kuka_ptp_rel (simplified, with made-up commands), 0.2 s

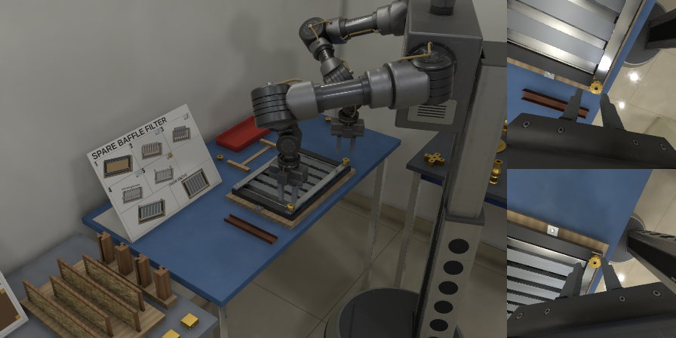R joints 74 14 -121 130 -72 -35 107, 278 -149 945, 0 0 -100, -99 -14 0, 33. L joints 84 21 -123 108 -58 -16 -111, 421 175 945, 0 0 -100, -96 27 0, 33. Torso joints 927. Base. Camera 179 1545 1949, 21 -81 -54, -97 -24 -1

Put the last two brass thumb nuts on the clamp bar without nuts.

R: PTP_REL {A1 2.34, A2 6.66, A3 1.23, A4 -1.63, A5 2.55, A6 2.90, A7 -25.06}
L: PTP_REL {A1 0.40, A2 1.93, A3 2.56, A4 -5.23, A5 -1.28, A6 3.64, A7 10.38}
